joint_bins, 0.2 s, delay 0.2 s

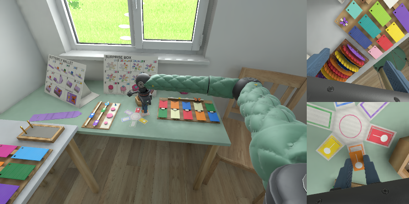R joints 73 50 -83 100 -102 86 142, 787 -282 39, 0 0 -100, 100 -5 0, 23. L joints -60 79 88 125 102 -115 27, 434 612 378, 0 0 -100, 0 -100 0, 110. Torso joints 562. Head -25 37. Camera 137 -35 625, 72 -34 -60, -43 -90 0

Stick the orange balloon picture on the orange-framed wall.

126 128 127 127 126 126 128 40 128 128 128 128 128 128 128 255 128 128 128
